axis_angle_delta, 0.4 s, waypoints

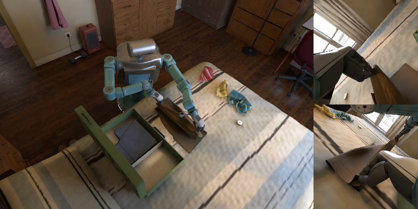R 475 142 90, -11 17 -98, 68 74 5, 0, tips 16 29 124, 20 42 123, 3 43 123. L 836 362 188, 14 20 -97, -82 -53 -22, 0, tips 16 -29 124, 21 -45 124, 7 -44 124. Base. Camera 1492 -147 1409, -59 16 -79, 16 98 7

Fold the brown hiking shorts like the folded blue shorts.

right position: 1.0 -0.8 -1.7; rotation: 0.64 0.73 0.25 1.7; thumb: 0.2 2.5 -0.9; index: -0.2 -1.3 -0.8; middle: 0.2 -0.5 -0.3
left position: 2.2 -2.7 -3.7; rotation: 0.35 -0.75 -0.56 4.8; thumb: 0.3 -2.9 -1.1; index: -0.3 1.6 -0.9; middle: -0.2 0.6 -0.4
base: 0.0 0.0 0.0
